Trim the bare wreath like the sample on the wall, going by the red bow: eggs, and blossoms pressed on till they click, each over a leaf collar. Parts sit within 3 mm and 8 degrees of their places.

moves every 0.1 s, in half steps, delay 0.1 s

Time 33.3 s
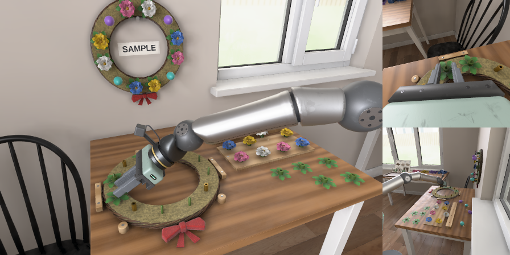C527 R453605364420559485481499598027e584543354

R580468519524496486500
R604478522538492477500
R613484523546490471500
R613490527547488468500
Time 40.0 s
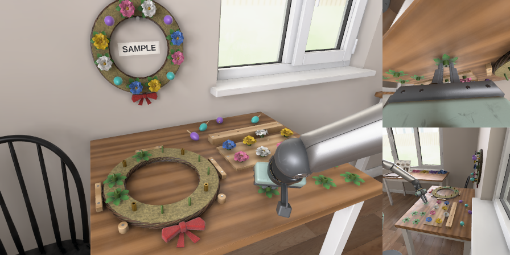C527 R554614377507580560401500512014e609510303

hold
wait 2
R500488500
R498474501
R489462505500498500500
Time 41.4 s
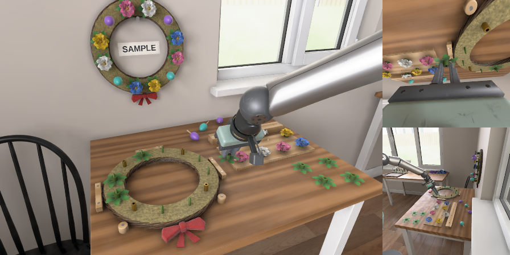C527 R521596394481584550407501462014e605506329

R394490552497448504500
R394494552500450504500
R392498553504450507500
R391502551505450506500
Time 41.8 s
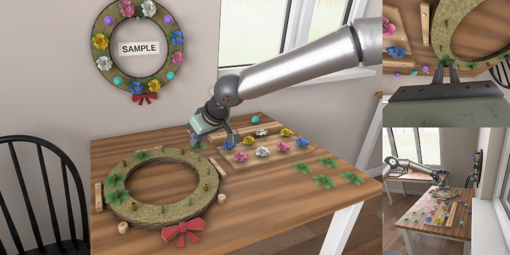C527 R497594406462584539428500431014e598514350

R395506549506454508500
R407512546504464509500
R424518540504474507500
R450526525502484504500
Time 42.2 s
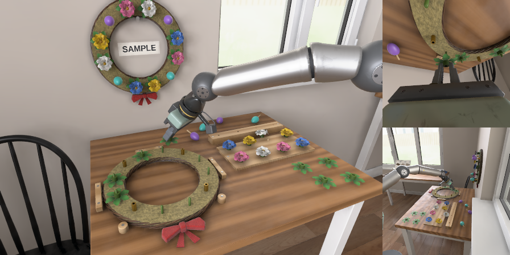C527 R479595415450581531448500415014e592528363

R476530510501494502500
R492518502
hold
R500502500
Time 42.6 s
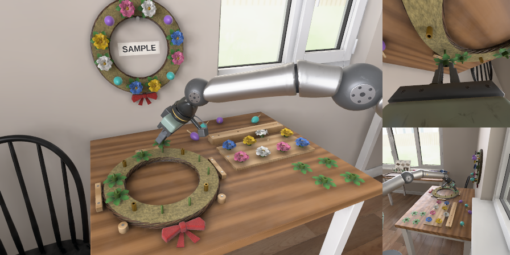C527 R474600418447580529452500412014e589540369

hold
hold
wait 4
R500504500
R500510500
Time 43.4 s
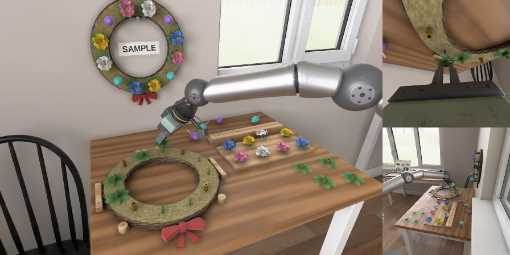C527 R474600418447580529452500412014e589540369

R500512500
R500512500
R500510500
R500512500
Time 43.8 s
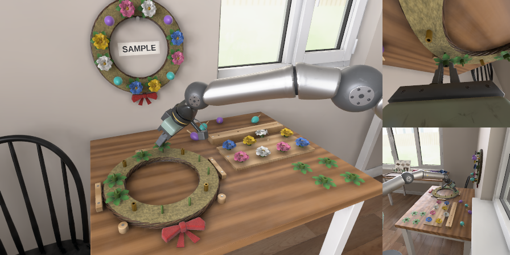C527 R474603418447580529452500412014e589541369

R500512500
R500512500
R500510500
R500510500
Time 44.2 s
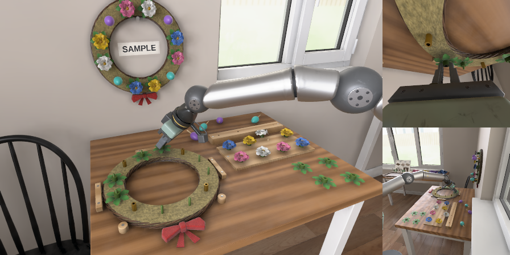C527 R474605418447580529452500412014e588542369

R500512500
R500512500
R500510500
R500508500
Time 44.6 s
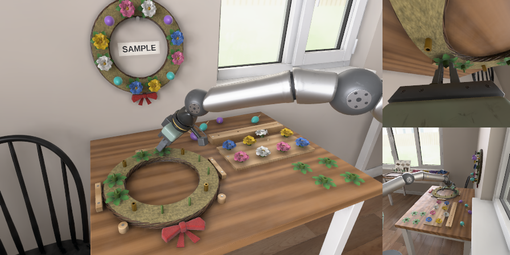C527 R474608418447580529452500412014e588543369

R500506500
R500504500500500500512
hold
hold
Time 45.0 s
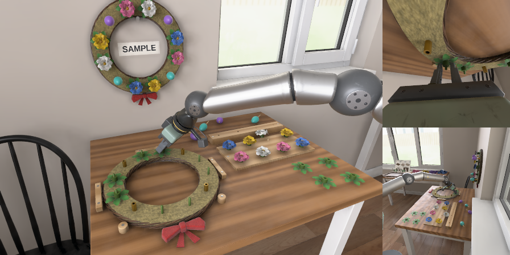C527 R474609418447580529452500412026e588543369

hold
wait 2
R505482497
R515464495500500500503
R533456490498504501500
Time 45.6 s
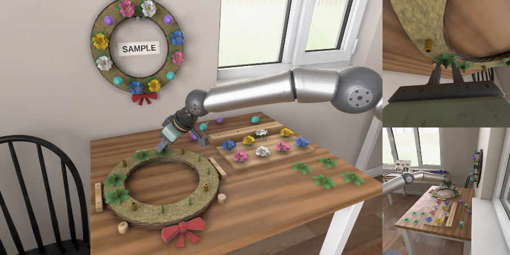C527 R475606417447580529452500412026e588542369

R556462486495510498500
R585466483490520494500
R608474480486530494500
R620484481485536492500
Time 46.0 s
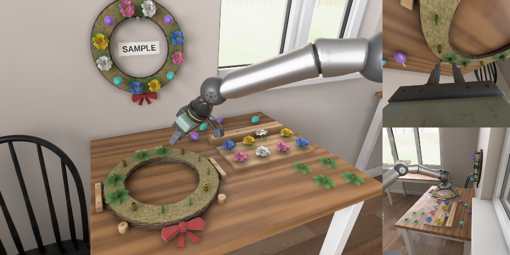C527 R493598414453583531440495420029e599518362

R625490481484540490500
R625494483484542490500
R625494483485542492500
R625496483487544491500
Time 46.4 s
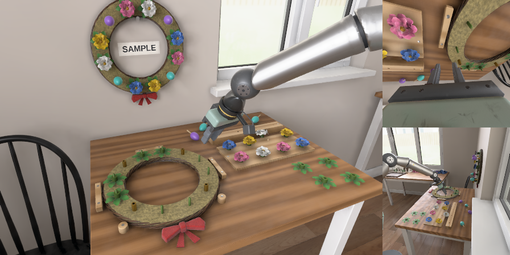C527 R521596409467589533418491443029e610502352

R625498483488546490500
R625500483490546489500
R625500483491546491500
R624502484494546492500
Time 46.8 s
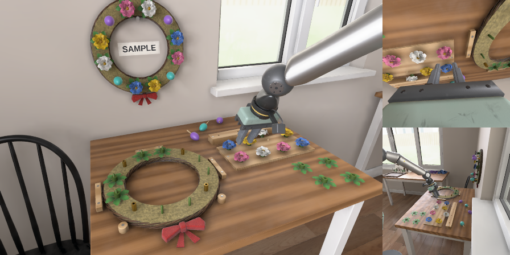C527 R548595405484593534404493475029e621492343

R625504483496544491500
R625508483497542490500
R622510485498542492500
R610514489499534494500
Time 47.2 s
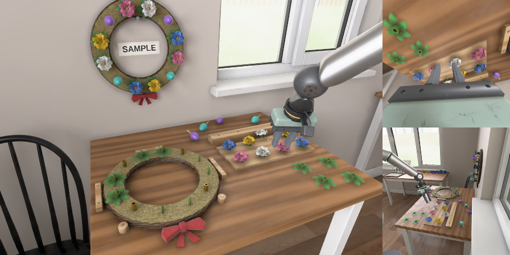C527 R572597402498594534400497503029e629487338

R593520490502524495500
R556528497
R523530502499504498500
R506520504499502498500
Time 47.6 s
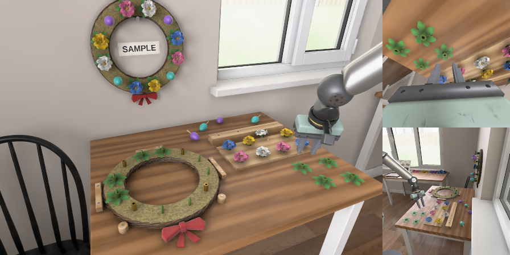C527 R589602400506594534402499518029e634485336

R501506502
hold
hold
hold
R502516504
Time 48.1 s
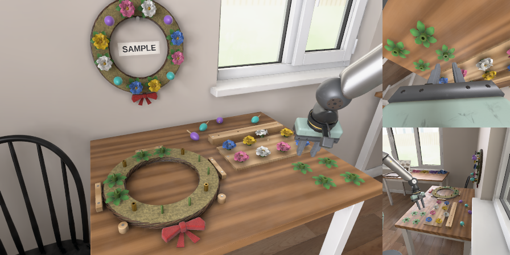C527 R589603400506594534402500518029e633485336

R501532506
R501538506
R501536506
R501532506
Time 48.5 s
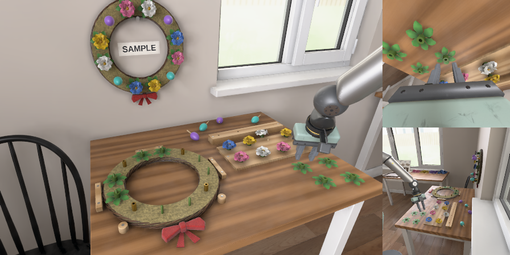C527 R589610402506594534402500518029e627488338

R500526504
R501514502
hold
R500500500
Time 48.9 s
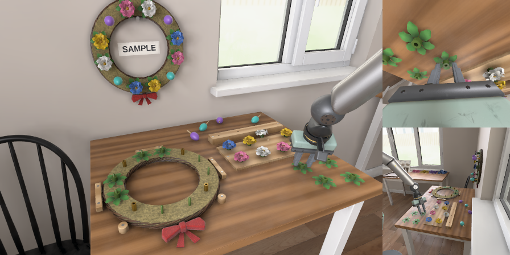C527 R589614403506594534402500518029e624490338

R500500500500500500471
hold
hold
hold
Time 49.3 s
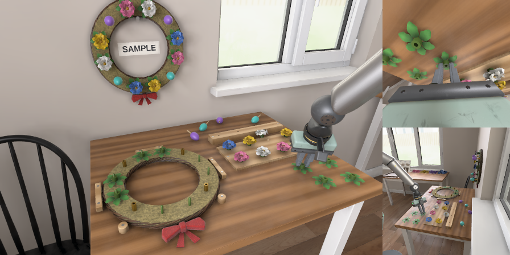C527 R589614402506594534402500518014e624490338

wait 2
R500488500
R497476499
R483468493500496500500
R464468482499490498500
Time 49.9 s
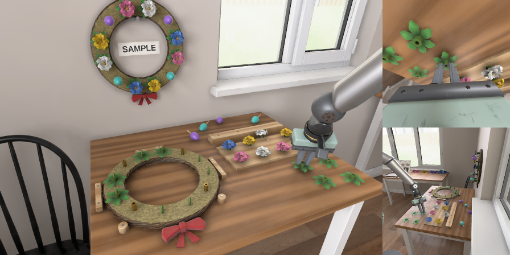C527 R589611402506594534402500518014e627488337

R435470467496480497500
R410472457493468499500
R398476452493462499500
R397480448493458499500
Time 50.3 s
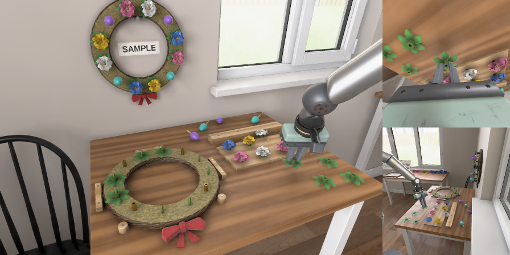C527 R573604395501595531400501499014e626489337

R394484447494456501500
R395484449496456502500
R394486447496456502500
R392486448496454502500
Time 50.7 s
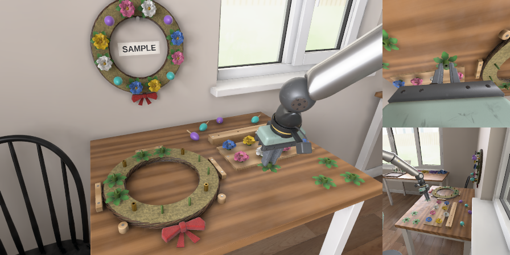C527 R549600383492596527406501466014e620492337

R392488448498454501500
R394490447499456503500
R394492447500456504500
R393492450501454506500
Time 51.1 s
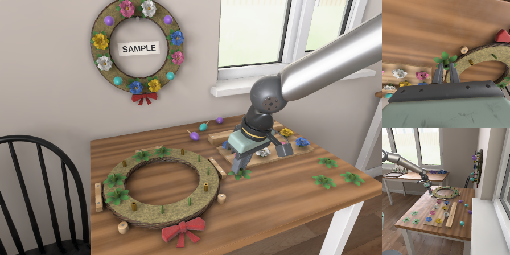C527 R526598372483596521423500436014e611499339

R392494448503456505500
R394494447503458505500
R394498447504458507500
R395500449504460507500
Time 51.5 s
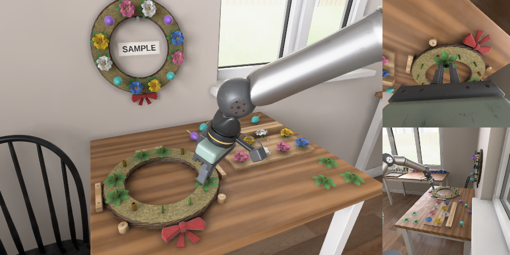C527 R502596361474595515448499415014e600511340

R404506453504468505500
R419510462504478505500
R449520474502488504500
R476524487
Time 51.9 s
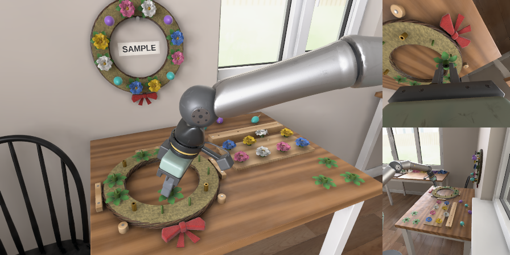C527 R484598352468594512466501406014e591524340

R492516497
hold
hold
hold
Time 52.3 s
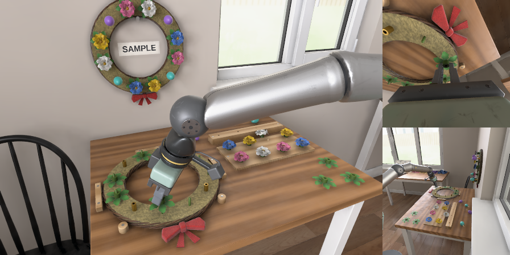C527 R481601351467594511468500405014e589528340

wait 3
R500502500
R498508501
R498512501
R500510500
R500510500
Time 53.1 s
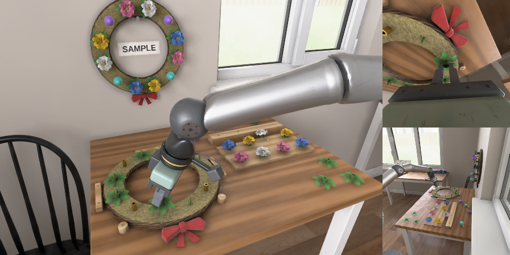C527 R481603351468594511468500405014e588529340

R500510500
R500512500
R500510500
R500512500
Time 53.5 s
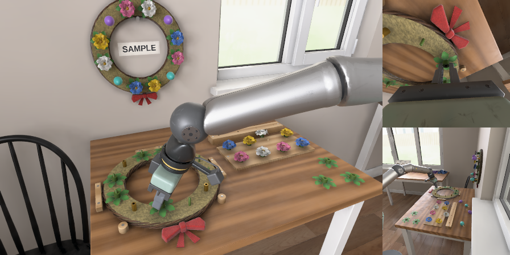C527 R481605351467594511468500405014e588529340

R500510500
R500510500
R500512500
R500512500
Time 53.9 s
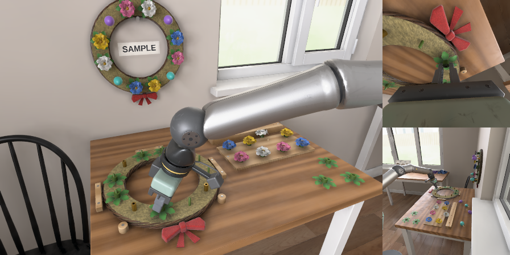C527 R481607351467594511468500405014e587530340

R500510500
R500508500
hold
R500500500500500500513
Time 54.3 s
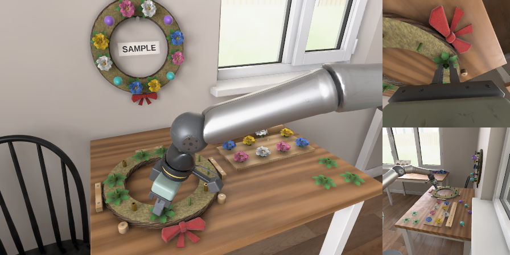C527 R481609351467594511468500405014e587531340

hold
hold
hold
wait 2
R504482498
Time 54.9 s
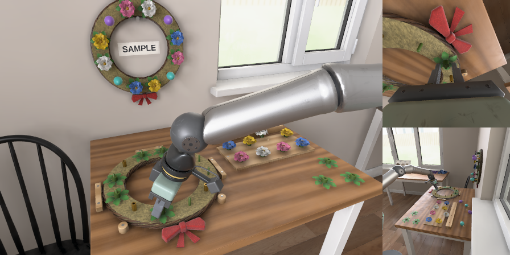C527 R481609351467594511468500405027e587531340

R511464499
R529458504
R548464512499502498500
R578470522497504495500
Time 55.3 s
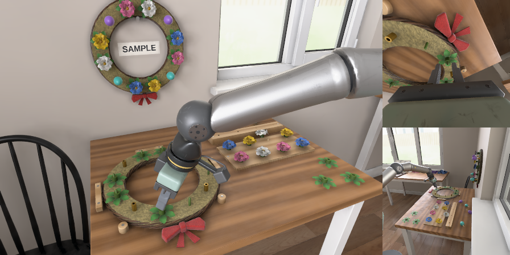C527 R487601352468594511468500405027e592521340

R601478529496504491500
R612482532496504491500
R614488533495504489500
R614492533495504489500
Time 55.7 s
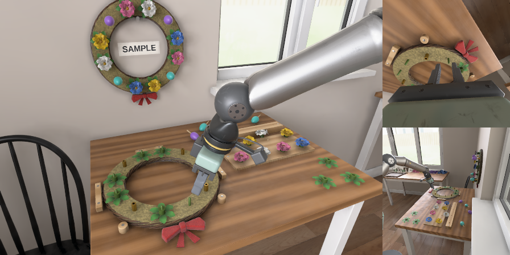C527 R510597358474596509465499406027e607503343

R613494536495506489500
R615496535495506489500
R615498535494504487500
R614498533496504487500
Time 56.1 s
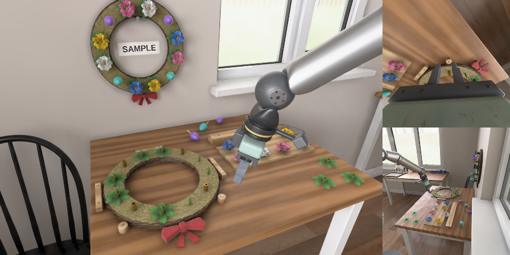C527 R536596365481598506461498408027e622491347

R615500535497506488500
R615500535497506488500
R615502535494506487500
R615504535494504487500
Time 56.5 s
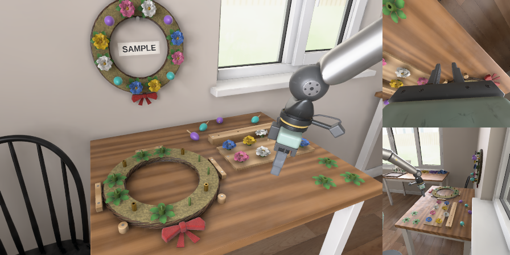C527 R558596372488599504457498410027e633486348

R613506536497504488500
R613508536497506490500
R611510535497504490500
R600514531497504490500
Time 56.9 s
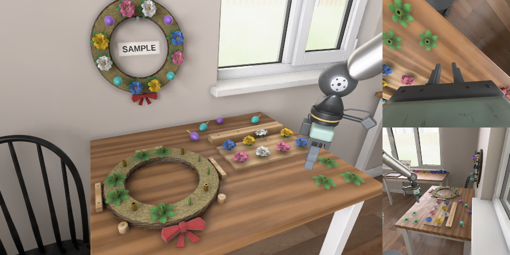C527 R586598380496600501454499411027e649480348

R581520525
R550528516
R519530506499500498500
R504522503
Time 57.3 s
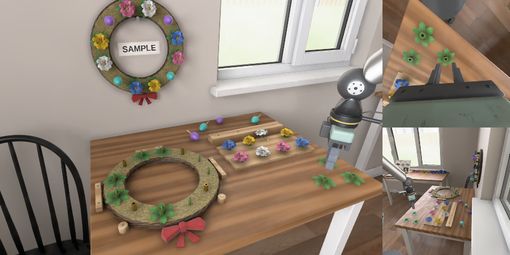C527 R598604384499600500452499412027e651480349

hold
hold
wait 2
R500514500
R500528500
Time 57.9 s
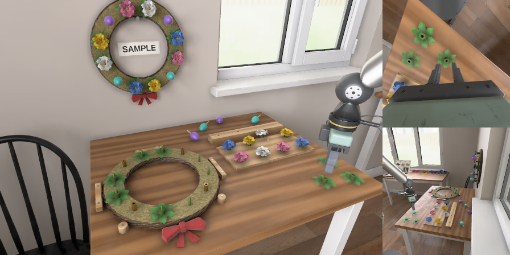C527 R598605384499600500452499412027e649480350

R500536500
R499536498
R499532498
R502526499
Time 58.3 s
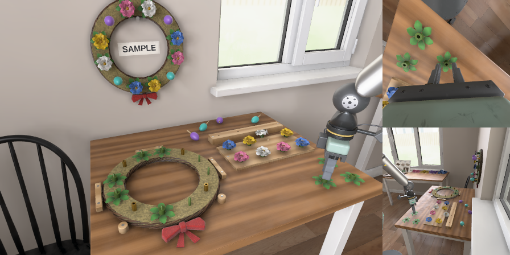C527 R598612384499600500452499412027e645482353

R500514500
R500504500
hold
R500500500500500500473
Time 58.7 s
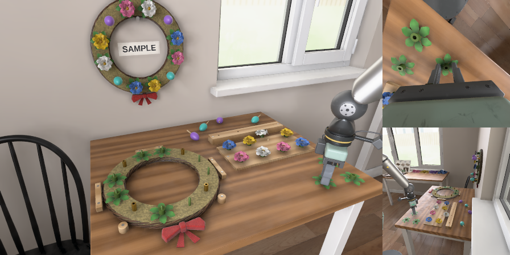C527 R598615383499600500452499412027e642483354

hold
hold
hold
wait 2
R500486500
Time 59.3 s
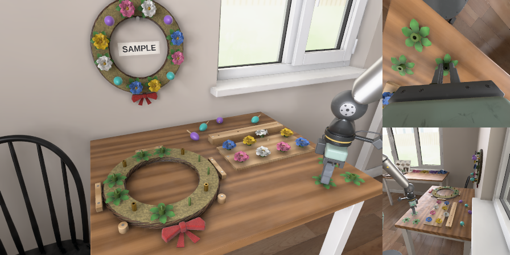C527 R598615383499600500452499412015e642483354

R496472502
R481466503
R460464509500498500500
R429464515500496500500
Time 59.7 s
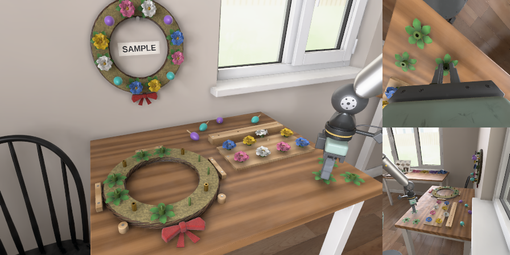C527 R596610384499600500452499412015e645482352

R405468520500496500500
R391474522500494500500
R386476522500492500500
R384480523500494500500
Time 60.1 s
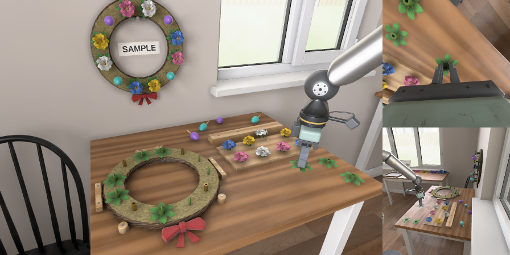C527 R574602389500600500456499410015e633487356

R385484525501494502500
R385486525501492502500
R384488523501492502500
R384490523501494502500
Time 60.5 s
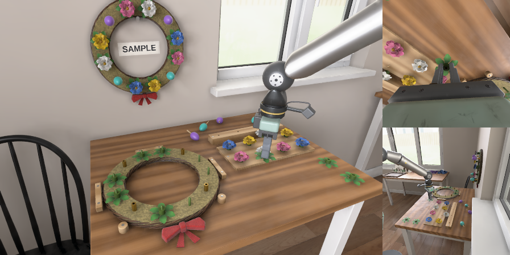C527 R552599394500600500461500408015e622494360

R384492523500494500500
R383496524500494500500
R387500524501494502500
R400504522
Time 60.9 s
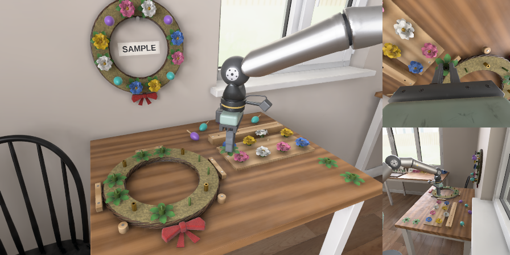C527 R526597399501600499465500406015e605511365

R414508520501496502500
R442518513
R470526506
R487518502
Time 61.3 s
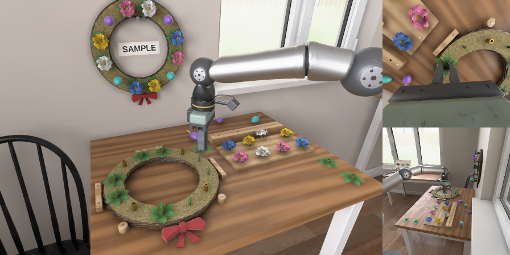C527 R507600403500600500468500405015e591536370

hold
R500500500
hold
hold
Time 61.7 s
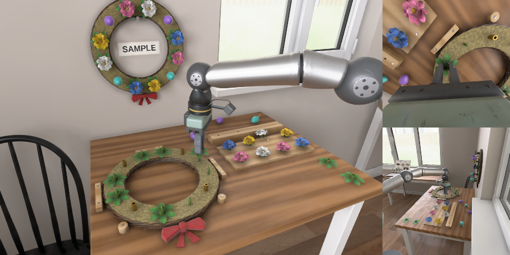C527 R507602403500600500468500405015e591537370

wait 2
R500502500
R500506500
R502510499
R502512499
R500510500
